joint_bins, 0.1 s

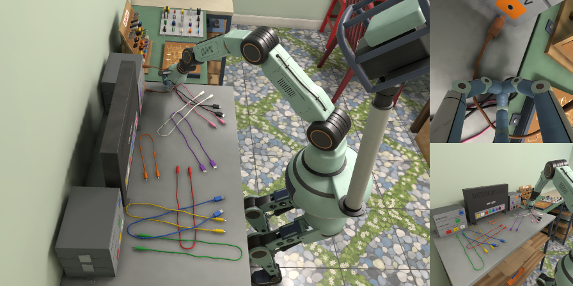R joints 39 43 79 26 19 35, 543 -453 14, 44 -30 -85, -13 -95 27, 0, tips 0 -6 135, 5 4 136, -6 5 135. Torso joints 171. Base. Camera 481 931 1123, -9 -68 -73, -100 4 9

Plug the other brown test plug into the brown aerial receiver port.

128 128 128 128 128 129 0 128 122 130 135 132 131 122 132 131 128 128 128 128
